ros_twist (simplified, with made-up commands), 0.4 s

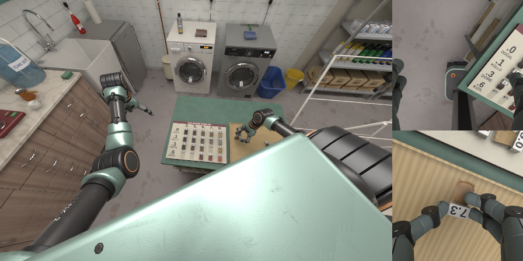R 345 -444 76, 7 18 -98, 99 -9 5, 21, tips 0 -19 146, 12 16 146, -12 21 147. L 615 91 251, 0 0 -100, 0 -100 0, 126, tips 0 75 145, 12 -74 147, -12 -74 147. Base. Head -24 60. Camera 114 -30 830, 45 -20 -87, -41 -91 0

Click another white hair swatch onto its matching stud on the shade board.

right_twist: {linear: {x: 0.033, y: 0.224, z: -0.010}, angular: {x: 0.01, y: -0.01, z: 1.68}}
right_gripper: {position: 0.005}
right_thumb: {thumb_x: 0.000, thumb_y: -0.004, thumb_z: 0.001}
right_index: {index_x: 0.000, index_y: 0.001, index_z: 0.000}
right_middle: {middle_x: 0.000, middle_y: 0.005, middle_z: 0.000}
left_twist: {linear: {x: 0.001, y: 0.001, z: -0.001}, angular: {x: 0.00, y: 0.00, z: 0.00}}
left_gripper: {position: 0.126}
left_thumb: {thumb_x: 0.000, thumb_y: 0.000, thumb_z: 0.000}
left_index: {index_x: 0.000, index_y: 0.000, index_z: 0.000}
left_middle: {middle_x: 0.000, middle_y: 0.000, middle_z: 0.000}
cmd_vel: {linear: {x: 0.000, y: 0.000}, angular: {z: 0.000}}
head: {pan: 0.00, tilt: 0.00}
